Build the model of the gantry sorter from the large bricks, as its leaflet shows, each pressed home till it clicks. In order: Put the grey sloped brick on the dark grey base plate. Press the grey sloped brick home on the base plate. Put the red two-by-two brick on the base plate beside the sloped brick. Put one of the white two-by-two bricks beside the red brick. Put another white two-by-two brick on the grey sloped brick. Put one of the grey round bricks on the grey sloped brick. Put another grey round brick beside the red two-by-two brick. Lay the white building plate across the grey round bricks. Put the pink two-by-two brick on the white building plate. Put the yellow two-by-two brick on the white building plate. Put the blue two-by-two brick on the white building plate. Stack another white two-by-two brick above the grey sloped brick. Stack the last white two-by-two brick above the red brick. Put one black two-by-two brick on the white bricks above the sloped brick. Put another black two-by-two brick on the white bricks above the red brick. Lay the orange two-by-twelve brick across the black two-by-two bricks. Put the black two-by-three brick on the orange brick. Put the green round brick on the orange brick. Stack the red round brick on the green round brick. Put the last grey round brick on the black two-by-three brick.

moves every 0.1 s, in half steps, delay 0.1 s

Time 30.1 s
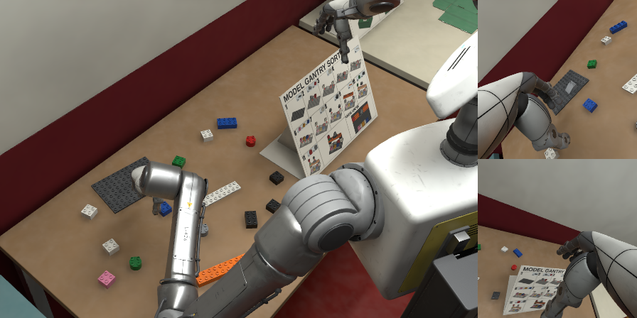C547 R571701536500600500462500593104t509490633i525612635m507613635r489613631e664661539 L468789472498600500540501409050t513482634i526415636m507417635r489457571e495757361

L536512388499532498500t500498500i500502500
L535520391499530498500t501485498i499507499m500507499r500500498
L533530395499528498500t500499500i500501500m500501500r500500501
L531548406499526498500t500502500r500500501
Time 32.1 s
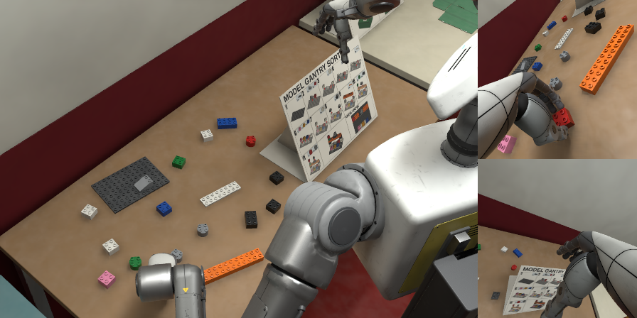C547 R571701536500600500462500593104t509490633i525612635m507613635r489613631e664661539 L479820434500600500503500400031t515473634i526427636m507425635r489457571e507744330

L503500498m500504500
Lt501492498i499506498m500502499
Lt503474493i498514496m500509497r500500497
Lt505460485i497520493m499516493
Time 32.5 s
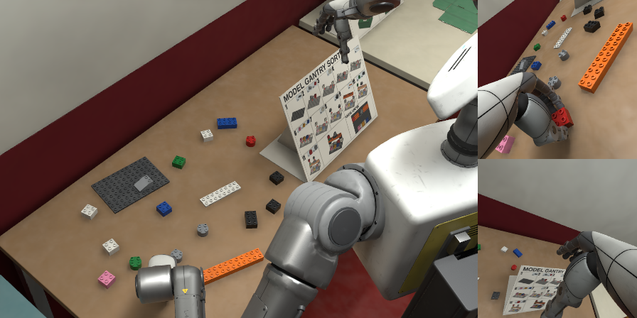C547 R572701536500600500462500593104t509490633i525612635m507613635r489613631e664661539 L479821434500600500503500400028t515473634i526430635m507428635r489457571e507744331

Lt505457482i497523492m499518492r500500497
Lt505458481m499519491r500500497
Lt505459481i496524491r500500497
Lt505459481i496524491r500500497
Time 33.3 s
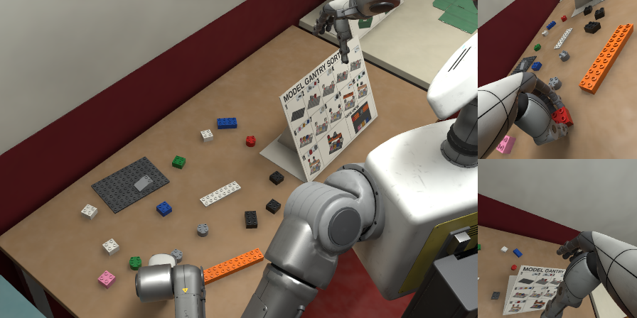C547 R571701536500600500462500593104t509490633i525612635m507613635r489613631e664661539 L479818434500600500504500400025t515470634i527430636m507428635r489455563e506743330

L474446560500480500500t505459481r500499498
L465458579500474500500t505459481e493560569
L461470587501472502500t505459481r500498499
L461480587501470502500t505459482
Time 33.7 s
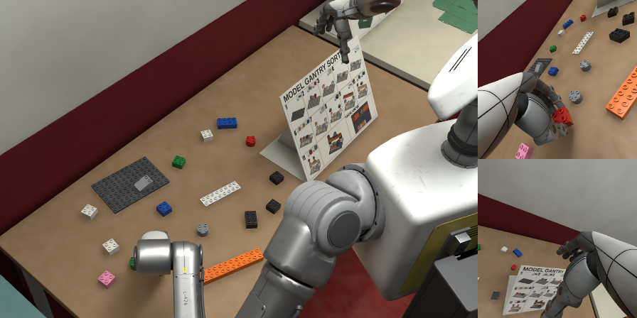C547 R572701536500600500462500593104t509490633i525612635m507613635r489613631e664661539 L473808448501600500520500402025t515470634i527430636m507428635r489454561e505754344

L460486588500470500500t505459482
R505498497 L460490588498470501500t505459482
L461494590500470503500t505459481
L462498588500468503500t505459481m499519492
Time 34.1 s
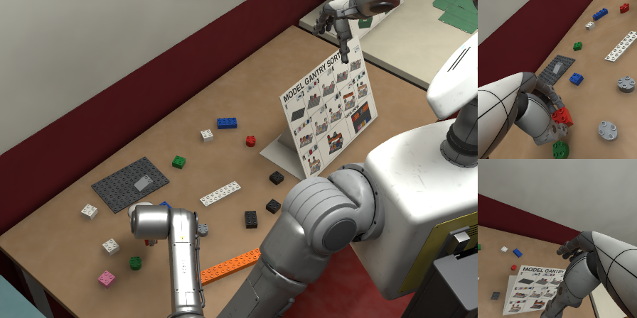C547 R571701536500600500462500593104t509490633i525612635m507613635r489613631e664661539 L463806467501600499542499409025t515470634i527430636m507428635r489453560e503765366

L461498590501468502500t505459482
L461500590501470502500t505459482
L460504588500470503500t505459482
L461510587500470503500t505459481
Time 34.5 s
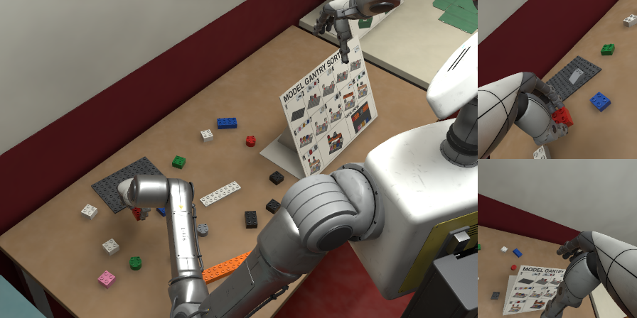C547 R572701536500600500462500593104t509490633i525612635m507613635r489613631e664661538 L455806485502600500560499420025t515470634i527430636m506428635r489453560e502769384

L463516586500472503500t505459482
L470524571500476503500t505459482
L479528550501482504500t505459482
L490526527502490503500t505459482
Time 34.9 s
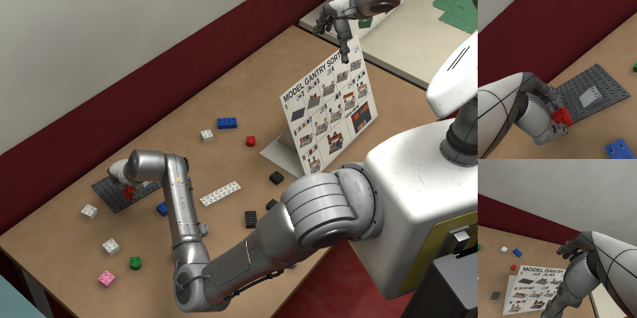C547 R572701536500600500462500593104t509490633i525612635m507613635r489613631e664661538 L446811504502600499576498435025t515470634i527430636m506428635r489453560e503770410

L497520510501496502500t505459482
L500512500t505459482
Lt505459482
L503500498501500502500t505459482
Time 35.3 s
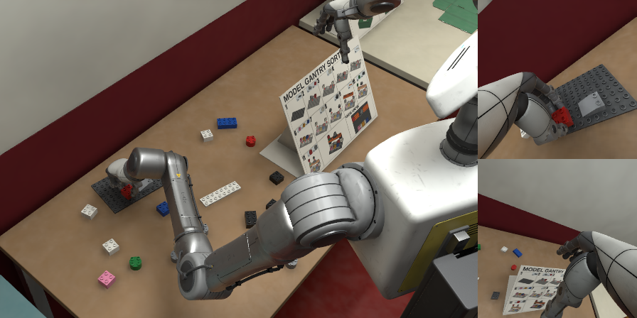C547 R572701536500600500462500593104t509490633i525612635m507613635r489613631e664661538 L445815506501600500578499437025t515470634i527430636m506428635r489453560e504770412

Lt504459482
L502498499t504459482
L500496503500504500500t504459482
L497496507500510500500t504459482
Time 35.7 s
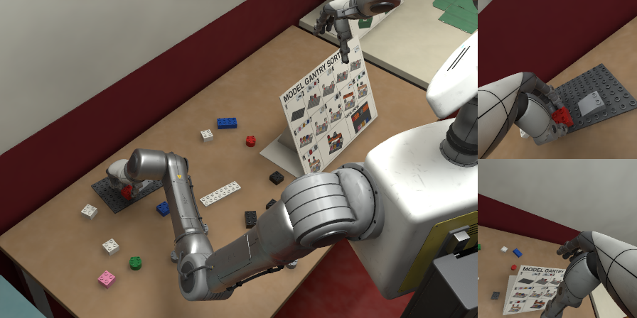C547 R572701536500600500462500593104t509490633i525612635m507613635r489613631e664661538 L445815507501600500578500437025t515470634i527430636m506428635r489453560e504770412

L494496509500514500500t504459482
L494498509500514500500t504459482
L497498507500510500500t504459482
L501496504501506502500t504459482
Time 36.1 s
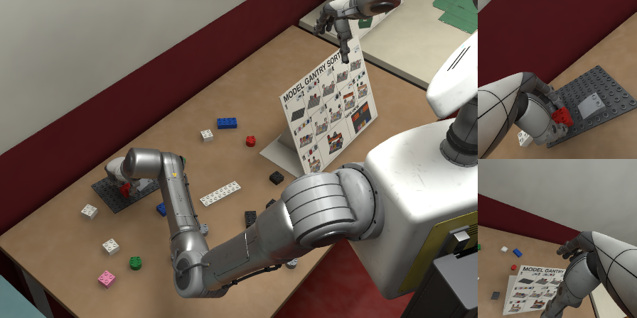C547 R572701536500600500462500593104t509490633i525612635m507613635r489613631e664661538 L443815509501600500571499430025t515470634i527430636m506428635r489453560e501768413

Lt504459482
L502496499500502500500t504459482
Lt504459482
Lt504459482
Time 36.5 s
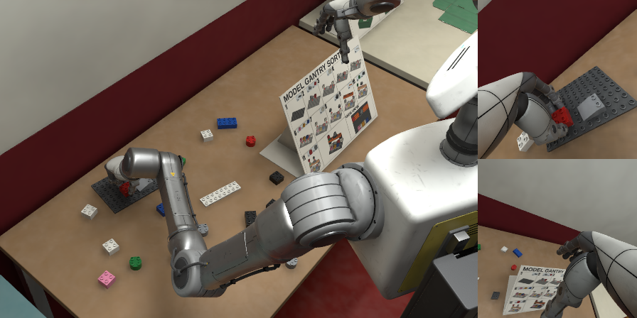C547 R572701536500600500462500593104t509490633i525612635m507613635r489613631e664661538 L443815509500600500570500428025t515470634i527430636m506428635r489453560e500767412

L502500499t504459482i495525491
L502508499t504459482
L503516500t504459481
L503516500t504459481i498525490
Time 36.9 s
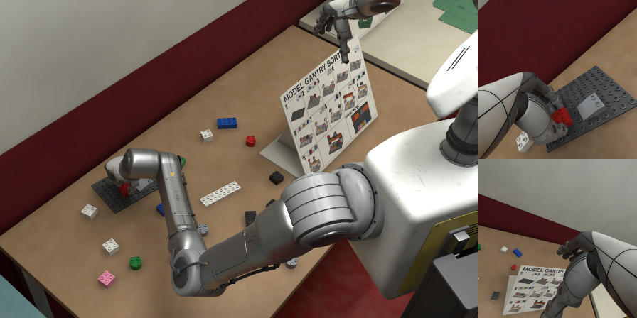C547 R572701536500600500462500593104t509490633i525612635m507613635r489613631e664661538 L443816509500600500570499428025t515470634i524429636m506429635r489453560e501768413

L502510499t504459482
L502504496t504459482
L504500495t504459481
L506498498t504459481
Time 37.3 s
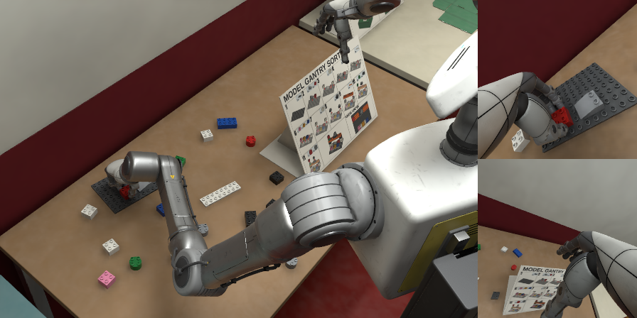C547 R572701536500600500462500593104t509490633i525612635m507613635r489613631e664661538 L443819509500600500570500428025t515470634i527430636m506429635r489453560e501768413

L506500501t504459482
L502500503t504459482
L498500504t504459482
L496500501t504459482
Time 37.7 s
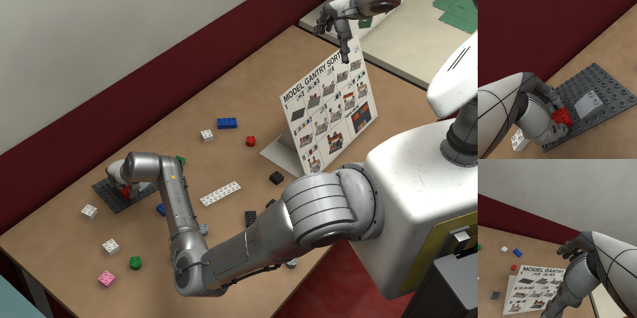C547 R572701536500600500462500593104t509490633i525612635m507613635r489613631e664661538 L443819510500600500570500428025t515471634i527430636m506429635r489453560e501768414

L497500495t504459482
L501502494t504459482
L505504497t504459482
L505508497t504459482
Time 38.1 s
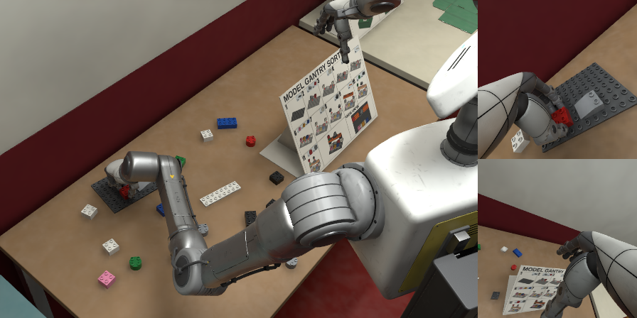C547 R572701536500600500462500593104t509490633i525612635m507613635r489613631e664661538 L443819510500600500570500428025t515471634i527430636m506429635r489453560e501768413

L505512497t504459482
L505516497t504459482
L505520497t504459482
Lt504459482
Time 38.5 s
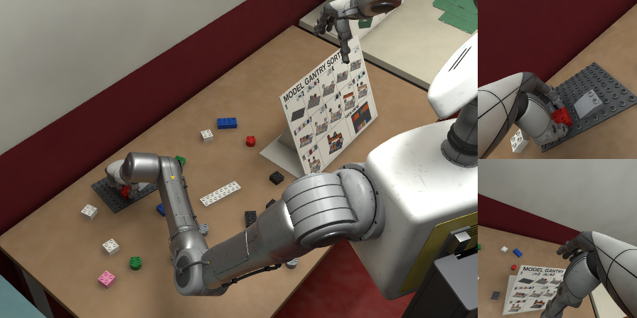C547 R572701536500600500462500593104t509490633i525612635m507613635r489613631e664661539 L443820510500600500570500428025t515471634i527430636m506429635r489453560e502768414

Lt504459481
Lt504459482
Lt504459481
Lt502468488i496519494m500514495
L504506495t500489497i499506498m500505498
L504500495t500501500i501500500m499500500
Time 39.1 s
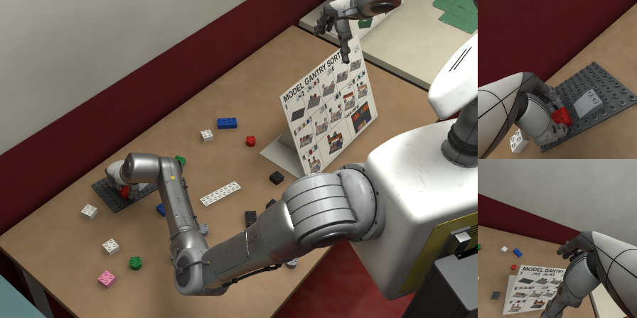C547 R572701536500600500462500593104t509490633i525612635m507613635r489613631e664661539 L443820510500600500570500428026t515471634i526430636m507428635r489453560e502768414

L504498495i501500500m499500500
Li500499500m500499500
L503496498t500499500
L503494498t500502500i500497500m500497500
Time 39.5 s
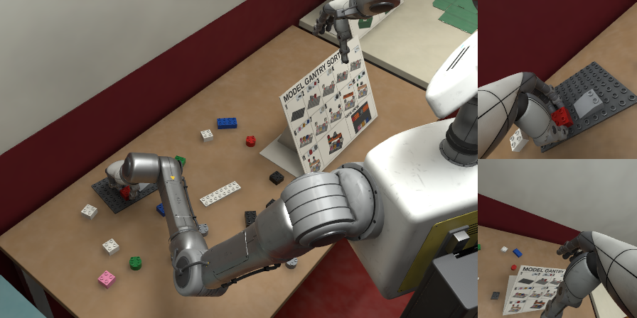C547 R572701536500600500462500593104t509490633i525612635m507613635r489613631e664661538 L443820509500600500570500428030t515473634i527428636m506427635r489453560e502768413

L502488499t499506500i499493500m500493500r500502503
L502478499t499508499i499491499m500490500r500503507
L502464496t499505500m500494500r500503507
L501450487i500498500r500501506
